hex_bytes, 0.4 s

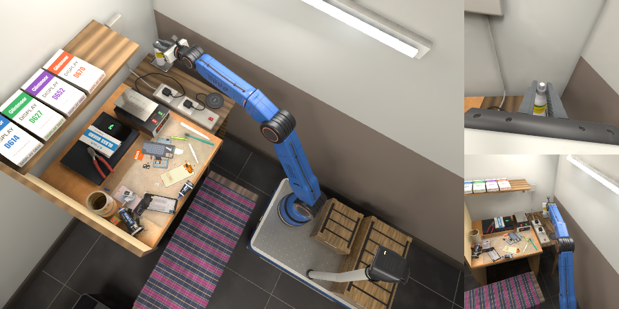R -233 1207 1018, -69 43 58, 65 1 76, 23. Camera 1383, 11 93 34, 99 -12 0

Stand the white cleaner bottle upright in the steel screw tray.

7A280A8487F98137F2DD3
